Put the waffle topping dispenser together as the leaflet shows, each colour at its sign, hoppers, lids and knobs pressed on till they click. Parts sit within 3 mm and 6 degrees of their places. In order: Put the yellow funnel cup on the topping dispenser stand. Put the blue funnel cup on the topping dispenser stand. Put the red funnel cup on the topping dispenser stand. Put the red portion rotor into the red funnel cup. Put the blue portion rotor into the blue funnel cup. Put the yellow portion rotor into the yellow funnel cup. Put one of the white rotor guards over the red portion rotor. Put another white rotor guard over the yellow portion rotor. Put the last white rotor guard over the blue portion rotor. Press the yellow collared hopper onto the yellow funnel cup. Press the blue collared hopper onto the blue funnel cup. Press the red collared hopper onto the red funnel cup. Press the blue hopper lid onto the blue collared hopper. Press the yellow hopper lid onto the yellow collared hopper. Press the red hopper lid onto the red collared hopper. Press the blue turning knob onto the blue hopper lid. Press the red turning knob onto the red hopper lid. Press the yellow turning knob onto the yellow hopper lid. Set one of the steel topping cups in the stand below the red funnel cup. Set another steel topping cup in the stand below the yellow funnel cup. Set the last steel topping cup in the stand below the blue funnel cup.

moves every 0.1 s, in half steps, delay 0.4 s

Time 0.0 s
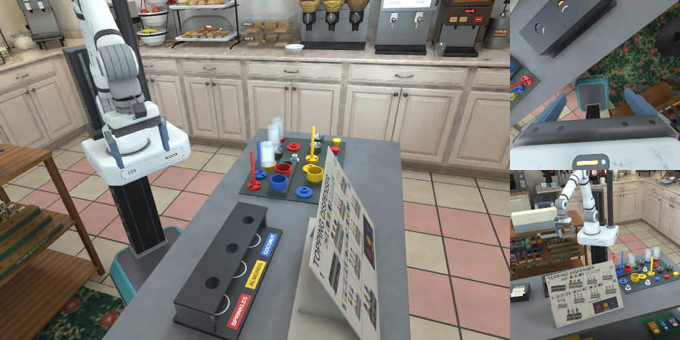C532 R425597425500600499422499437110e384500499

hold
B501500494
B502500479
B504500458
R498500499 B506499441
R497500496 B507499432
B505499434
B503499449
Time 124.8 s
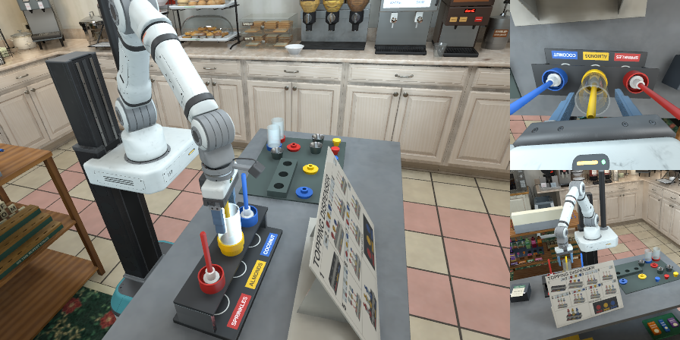C532 R476623395500600500476500403074e429516459

R512432559502492501500
R518474585500490500500
R523508601500488500500
R525520606500488500500
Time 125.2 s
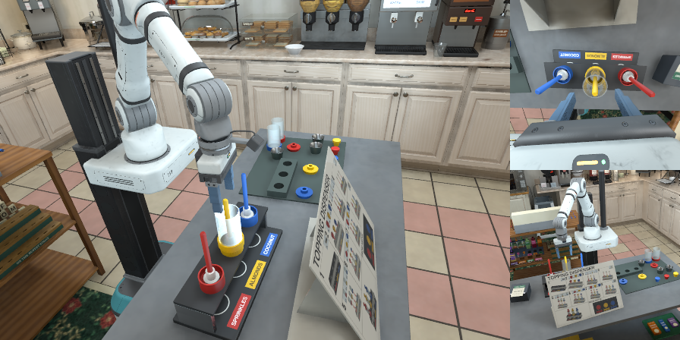C532 R476606396501600500476500403074e425512464

R523522605500488500500
R522522607502488501500
R522522607502488501500
R523524605500488500500
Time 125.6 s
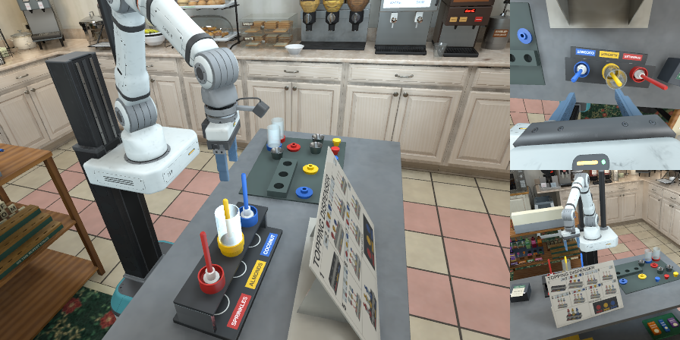C532 R480599412500600500483500401074e422506476

R523522605501488498500
R523522605503488499500
R524522604502488501500
R524522604500488500500
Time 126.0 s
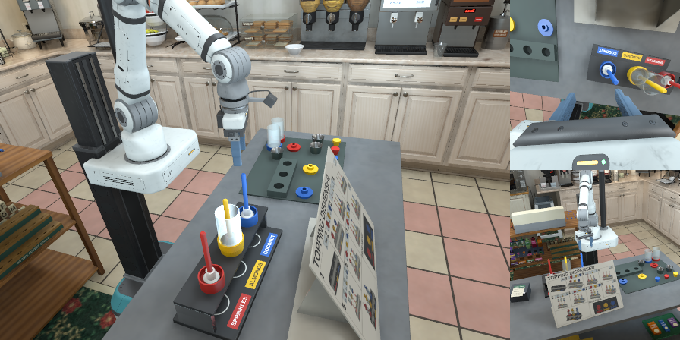C532 R485604435500600500492500400074e420503486

R523522605501488498500
R520522606503488499500
R521522604502488501500
R524522604500488500500
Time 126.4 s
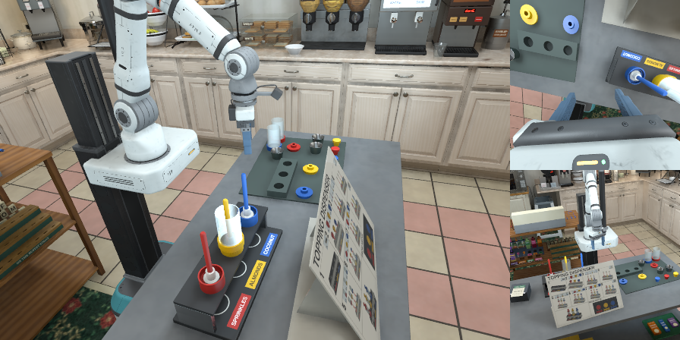C532 R490609457500600500501500400074e420501493

R523522605501488498500
R523524605503488499500
R523524605502488501500
R526522605502488501500
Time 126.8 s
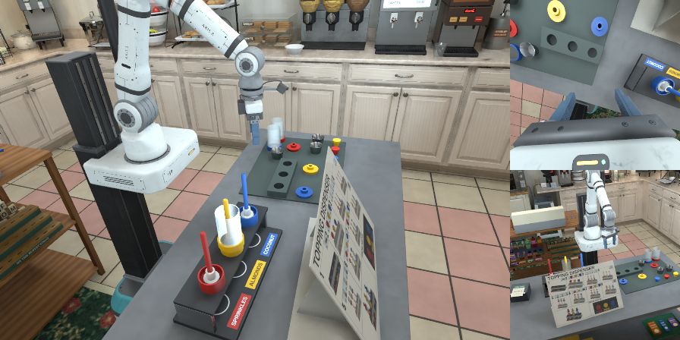C532 R495614480500600500510500401074e422501499

R525522606500488500500
R524522604501488498500
R524524604503488499500
R524524604502488501500
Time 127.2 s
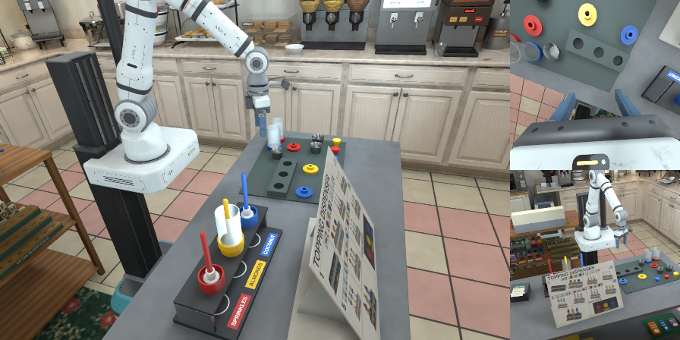C532 R500618503500600500519500402074e427503505

R525522606500488500500
R525522606501488498500
R522526603503488499500
R523530596502488501500
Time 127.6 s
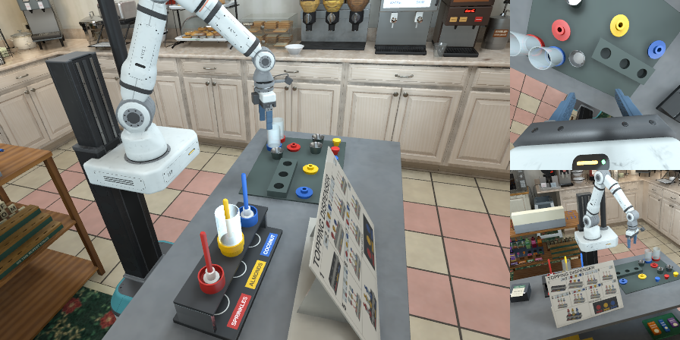C532 R504623525500600500528500404074e434506513

R518536576502490501500
R510542544
R503534515501498498500
R501518503
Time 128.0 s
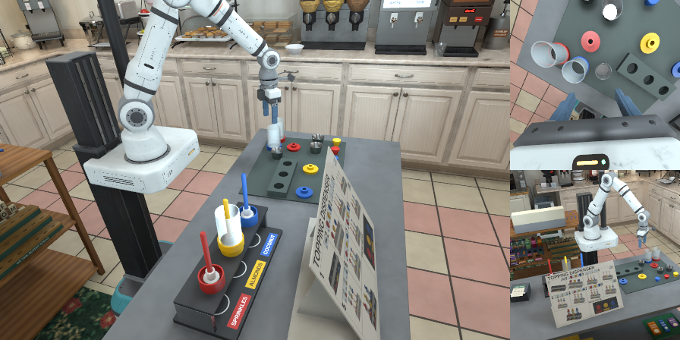C532 R509628548500600500536500407074e442511523

R500504500
hold
hold
hold
